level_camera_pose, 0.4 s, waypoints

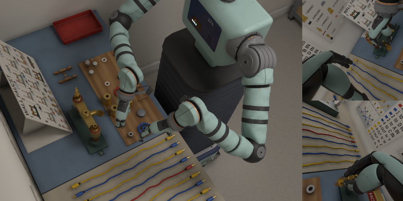R 13 1321 684, 0 100 0, -34 0 -94, 3, tips 13 30 104, 21 45 105, 6 46 105. L 129 1213 582, 0 100 0, 98 0 17, 81, tips 13 10 103, 18 -89 104, 3 -90 105. Base. Camera 1458, 8 86 51, 100 -9 0
R503830421500600500466500406003t500500500i500500500m500500500 L532803396500600500598500517081t500500500i500500500m500500500 B500500500

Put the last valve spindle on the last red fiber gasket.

R488813417499600500466500406000t501509497i499495498m499495498 L532803396500600500599500517081
